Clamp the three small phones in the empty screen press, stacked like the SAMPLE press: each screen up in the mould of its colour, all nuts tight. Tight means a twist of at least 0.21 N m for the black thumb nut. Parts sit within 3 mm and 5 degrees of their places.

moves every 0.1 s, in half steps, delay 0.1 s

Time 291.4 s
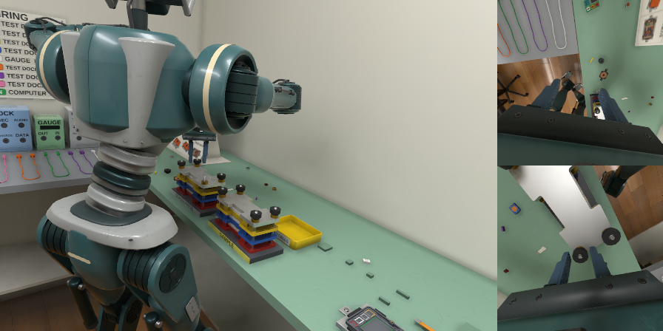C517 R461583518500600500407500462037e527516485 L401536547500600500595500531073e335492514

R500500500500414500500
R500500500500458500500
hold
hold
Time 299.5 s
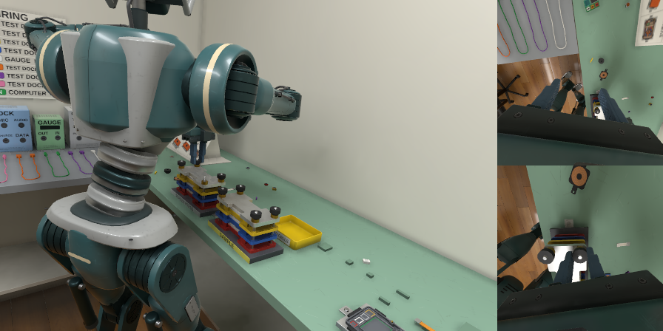C517 R461584518500600500573500569025e528522485 L401536547500600500595500531073e335492514

R501500502500582500500
R501500502500566500500
R501500502500538500500
R501500502500516500500
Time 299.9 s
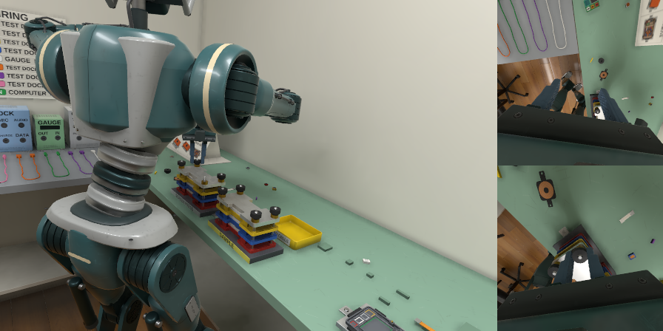C517 R461584518500600500598500521025e528523484 L401536547500600500595500531073e335492514

hold
hold
R501500502500524500500e499494503
R501500502500548500500
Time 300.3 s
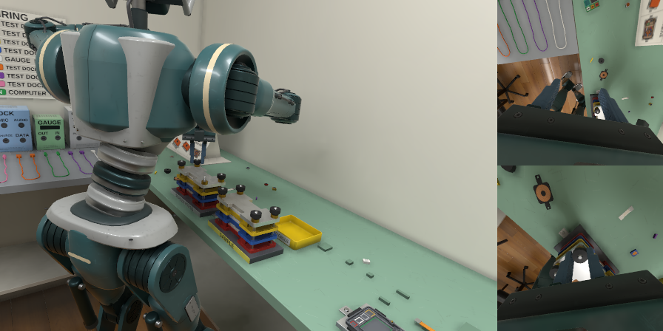C517 R461584518500600500599500516025e527523484 L401536547500600500595500531073e335492514

R501500502500558500500
R501500502500556500500
R501500502500538500500
hold
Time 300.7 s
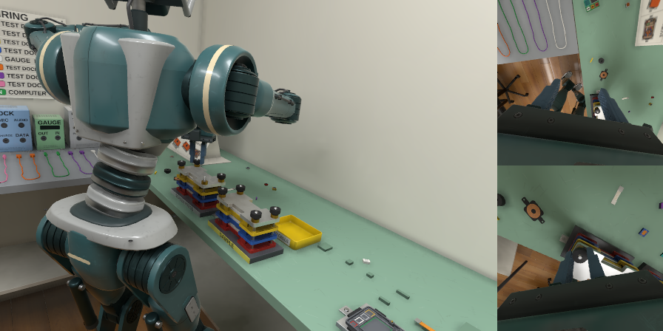C517 R461584518500600500597500477025e527524484 L401536547500600500595500531073e335493514

hold
hold
R501500502500520500500
R501500502500536500500
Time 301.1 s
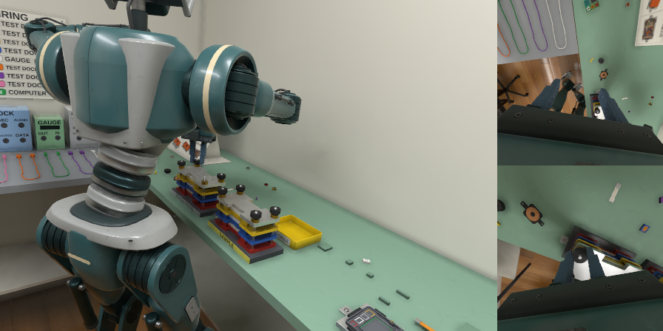C517 R461584518500600500596500474025e527524484 L401536547500600500595500531073e335493514

R501500502500530500500
hold
hold
hold
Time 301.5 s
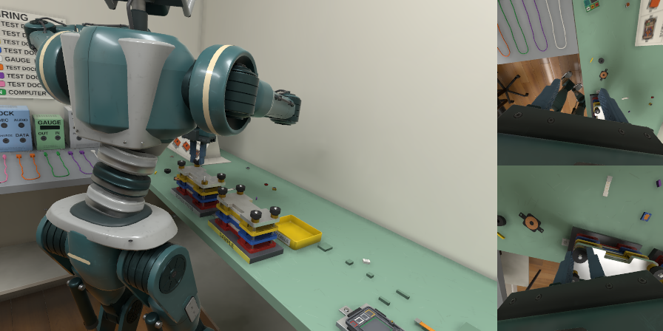C517 R461584518500600500591500459025e527524484 L401536547500600500595500531073e335493514

R500500500500508500500
R500500500500514500500
R500500500500512500500
hold
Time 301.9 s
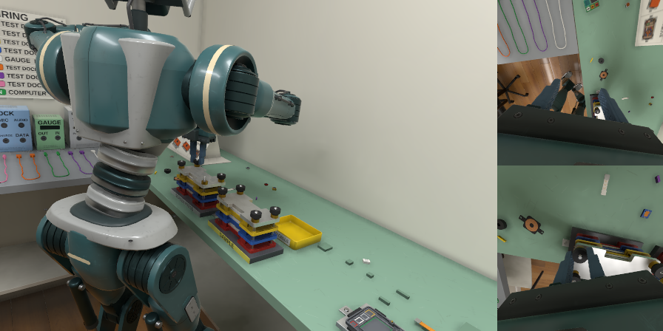C517 R461584518500600500589500454025e527524484 L401536547500600500595500531073e335493514

R500500500500504500500
hold
hold
R500500500500502500515
hold
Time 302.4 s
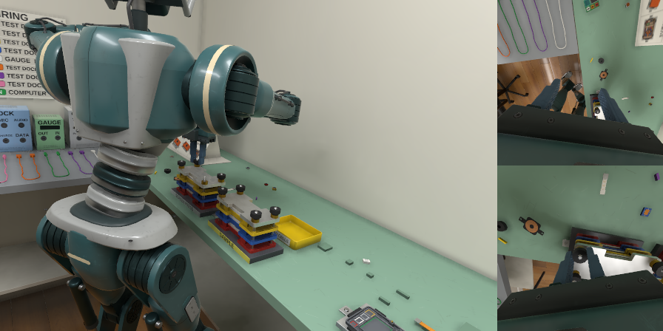C517 R461584518500600500588500453025e527525484 L401536547500600500595500531073e335493514

hold
hold
hold
hold
R502478499 L506518504500492500472
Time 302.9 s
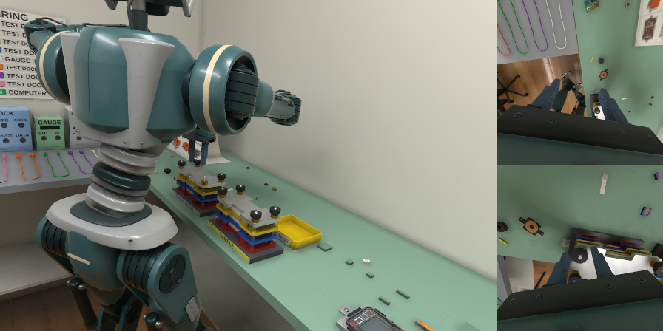C517 R461584518500600500588500452040e527525484 L401536547500600500595500531073e335493514

R508454497 L513540508500482500500
R534440489 L523564511500470500500
R563440479 L529578518500462500500
R585444471 L534588518500458500500e528508527
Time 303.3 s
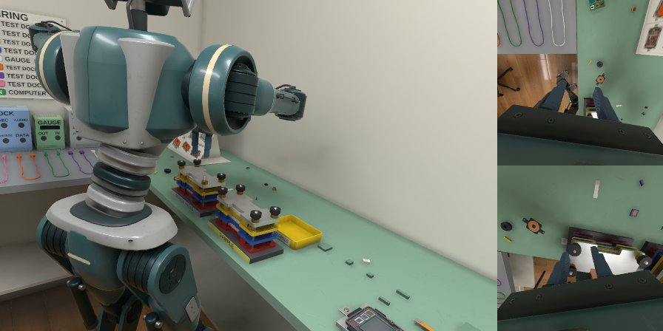C517 R466574517500600500588500452040e531521483 L404546549500600500589500546047e337494516

R595450468 L534594520500456500500
R599456467 L534594520501454497500
R599456467 L534596520501454497500
R599456467 L534594520502454499500
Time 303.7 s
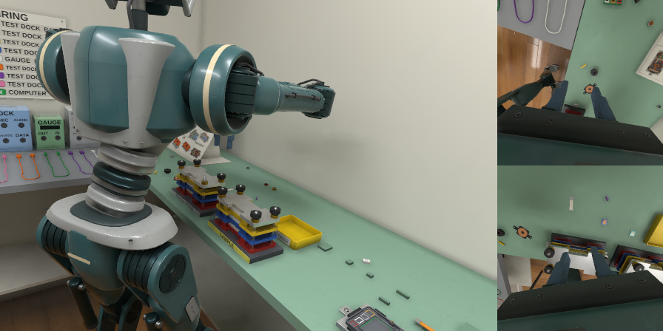C517 R486564510500600500588500452040e547515472 L412566554500600500569500572045e344497522

R599454467500500500500 L534594520500454500500e549524532
R599454467 L535594522499454498500e553526531
R599454467 L535594522502456499500
R599454467 L532588519502458499500
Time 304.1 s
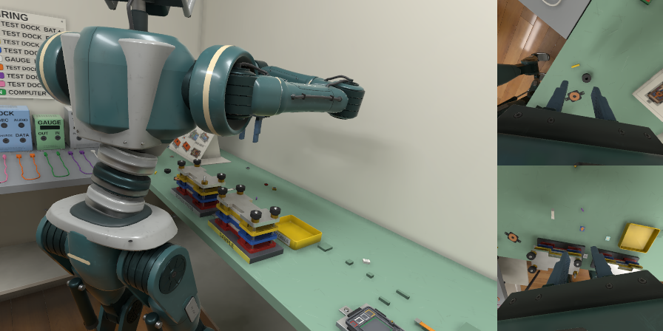C517 R506554503500600501588500452040e560511455 L419586558500600500541500591045e354503529

R599456467 L527578516500462500500
R599456467 L518556511499476498500
R597456468 L508538506502490499500
R595456468 L503520501
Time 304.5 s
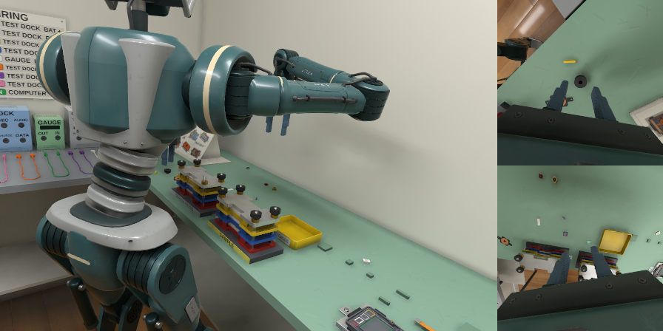C517 R527544495500600500588500452040e568508437 L424601561500600500520500598045e363511533

R583460472e511488444 L500506500
R564470478e506488460
R544482485
R521492493
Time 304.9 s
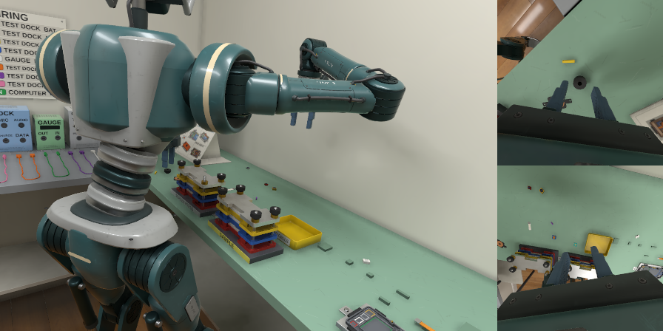C517 R543537490500600500588500452040e570506425 L424602561500600501520499598045e365512533

hold
hold
hold
L500514500499498498500
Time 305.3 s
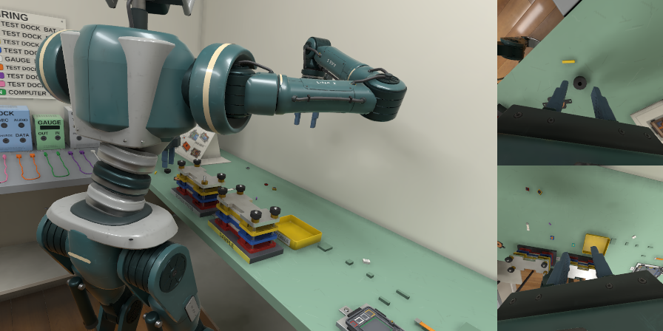C517 R545536489500600500588500452040e570506423 L424602561500600501520499598045e364512533

L498528501499496498500
L498534501498496501500
L500528500
L502516499
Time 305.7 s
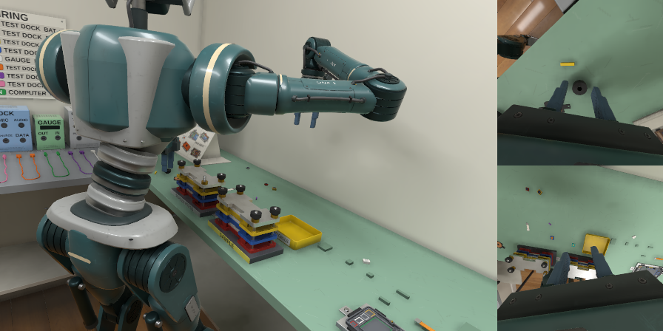C517 R545536489500600500588500452040e570506423 L424607562500600500517500598045e365515533

hold
L498500501
L498500501502500499460
L500500500502500499460
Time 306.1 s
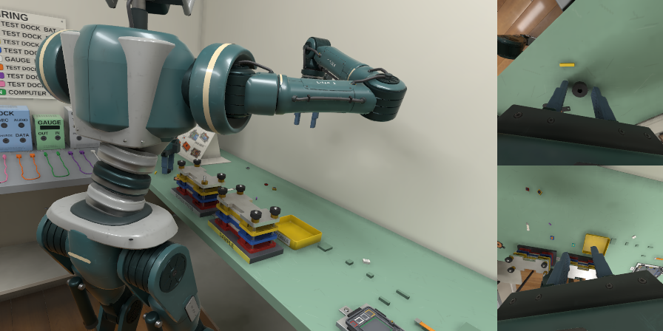C517 R545536489500600500588500452040e570506423 L424609561500600500517500598044e366516533

L500498500500500500461
hold
hold
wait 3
L502478499
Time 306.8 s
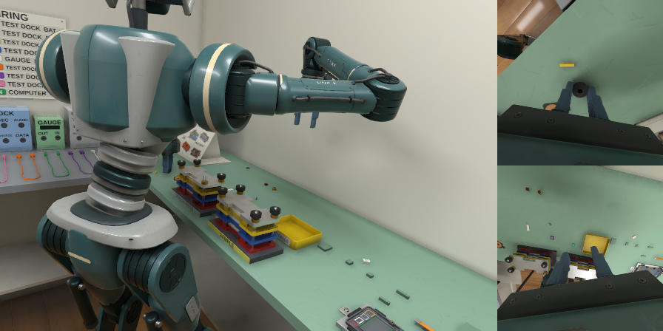C517 R545536489500600500588500452040e570506423 L424609562500600500517500598027e366516533

L504452494
Re500502500 L514428478e489458497
L524420458500502500500e495450497
Re499498498 L538424437498504501500e504458501
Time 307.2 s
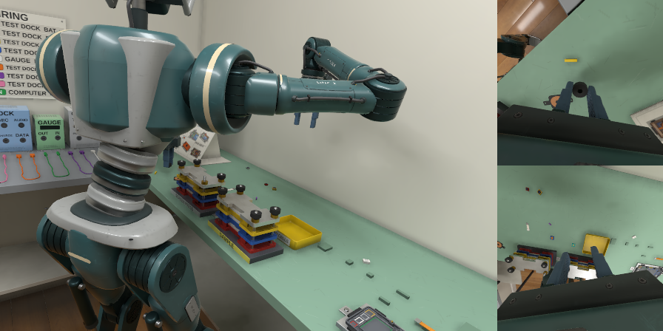C517 R545536489500600500588500452040e570506423 L425600560500600500517500598027e364511533

L548438423498506501500
R500500500 L554446416500506500500
L554448415500506500500
L555448412498506501500e538468506
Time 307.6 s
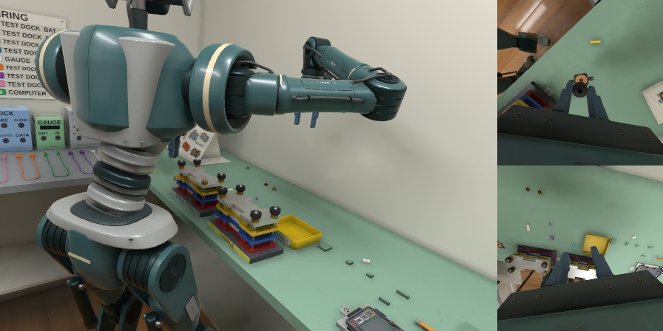C517 R545536489500600500588500452040e570506423 L435586544500600501521499598027e366503533

L556452409498506501500e549468507
L556460409498506501500e557470506
L559464406497506499500
L561470406499506498500
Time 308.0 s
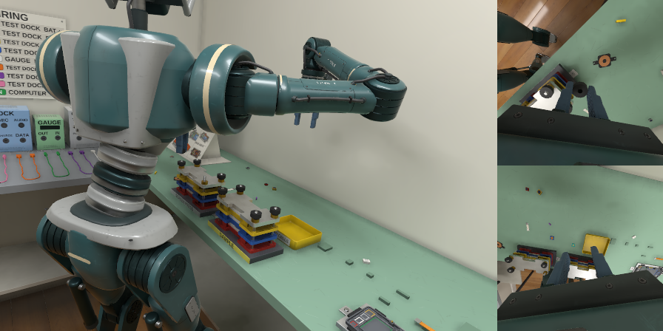C517 R545536489500600500588500452040e570506423 L446576526500600500525500597027e376497534

L561476404500506500500
L561484404498508501500
L560490402498508501500e599488488
L561494404499506498500e599490481
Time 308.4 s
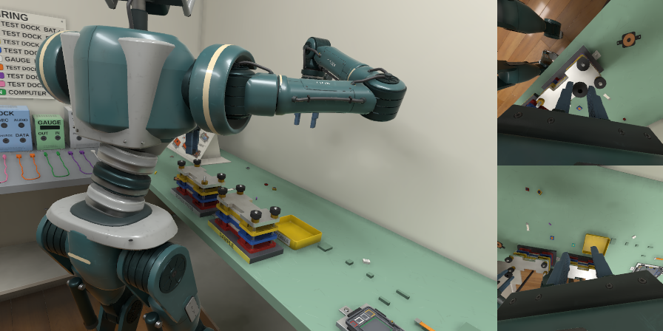C517 R545536489500600500588500452040e570506423 L459570505500600500530500595027e394493534

L561496404499506498500e601494475
L557502411500506500500e597502469
L551508420500506500500e588506466
L532520449e552514480
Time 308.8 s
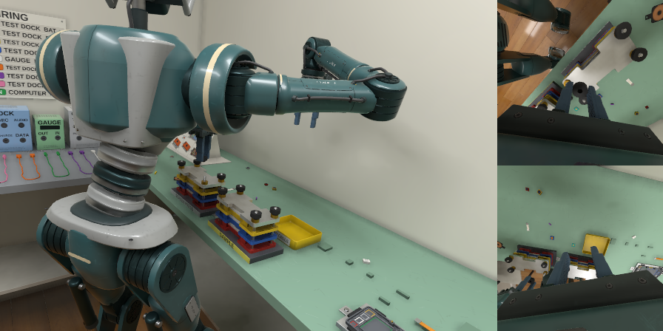C517 R545536489500600500588500452040e570506423 L472569485500600501535499594027e416492529

L512530479e527520491
L501522497e506512500
Le502502499
hold
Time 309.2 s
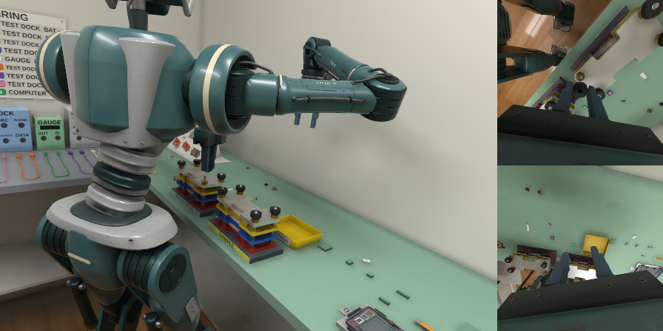C517 R545536489500600500588500452040e570506423 L476574478500600501536500593027e423495526

L500500500
hold
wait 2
L494508502
L489516504
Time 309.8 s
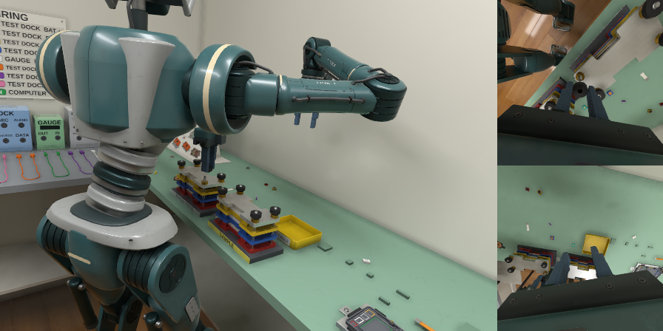C517 R545536489500600500588500452040e570506423 L476574478500600501536500593027e423495526

L489518504
L494516502
L497514499
L499514498
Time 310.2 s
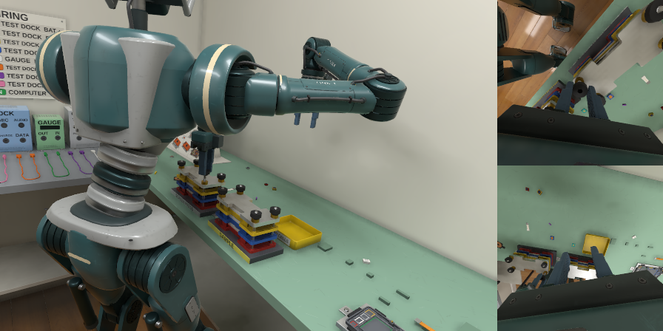C517 R545536489500600500588500452040e570506423 L474578479500600501536500593027e423496526

L500518500
L500520500
L500512500
hold
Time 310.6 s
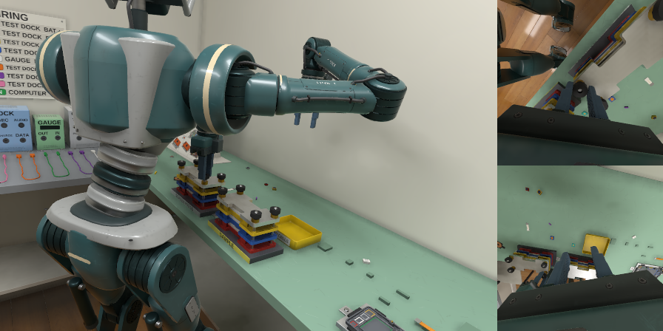C517 R545536489500600500588500452040e570506423 L474581479500600501536500593027e423499526

hold
L501504502500542500500
L501504502500584500500e500502500
L501504502500602500500
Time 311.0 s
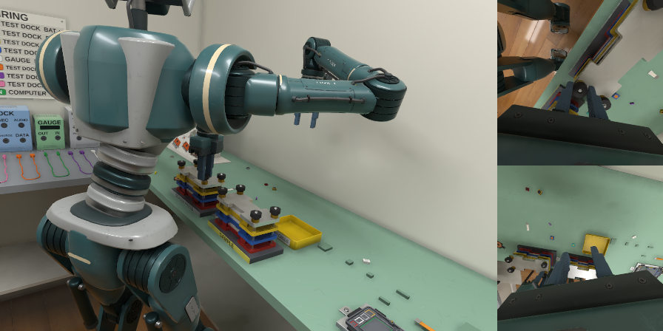C517 R545536489500600500588500452040e570506423 L474581479500600501553500585027e423499526

L500504500500604500500
L500504500500606500500e502504499
L500504500500606500500
L500504500500604500500
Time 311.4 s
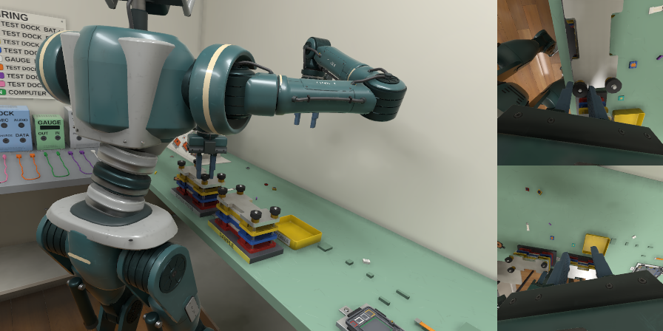C517 R545536489500600500588500452040e570506423 L474581479500600500597500525027e423499527

L500504500500606500500
L500504500500606500500e500498500
L500504500500606500500
L500504500500606500500
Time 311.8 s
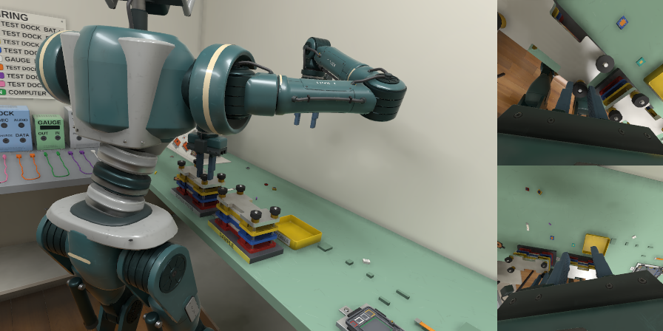C517 R545536489500600500588500452040e570506423 L474581479500600500588500452027e423500527

L500504500500604500500
L500504500500604500500
L500504500500604500500e500496500
L498504501502606499500
